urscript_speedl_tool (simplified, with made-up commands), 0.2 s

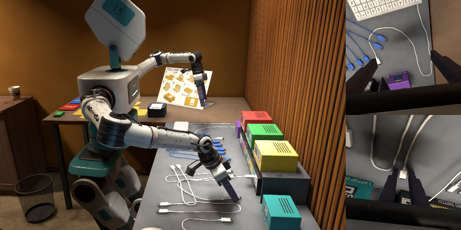R 214 617 841, 49 87 8, -16 0 99, 25. L 173 452 1517, 20 98 -4, 19 0 98, 128. Base. Camera 634, -1 33 94, 100 2 0

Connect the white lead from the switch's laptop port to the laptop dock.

right: speedl(in_tool([0.002, 0.000, 0.003, 0.00, 0.00, 0.00]), a=5)
right: rq_move(255)
left: speedl(in_tool([0.000, 0.000, 0.000, 0.00, 0.00, 0.00]), a=5)
left: rq_move(0)
set_base([0.000, 0.000, 0.00])
